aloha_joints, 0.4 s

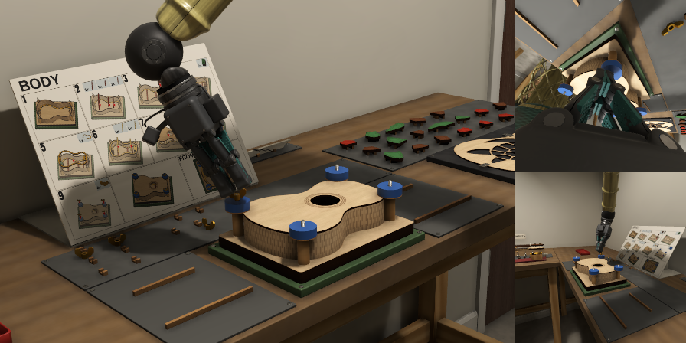R joints 124 3 34 92 -29 -72 20, 664 1 1008, -44 -20 -88, 41 -91 0, 0. Torso joints 711. Base. Camera -67 938 1437, 56 -76 -33, -81 -58 -4
[2.164, 0.048, 0.602, 1.614, -0.514, -1.264, 0.355, 0.00, 0.711, 0.000, 0.000, 0.000]

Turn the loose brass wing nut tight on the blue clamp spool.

[2.169, 0.080, 0.573, 1.615, -0.531, -1.266, 0.319, 0.00, 0.711, 0.000, 0.000, 0.000]
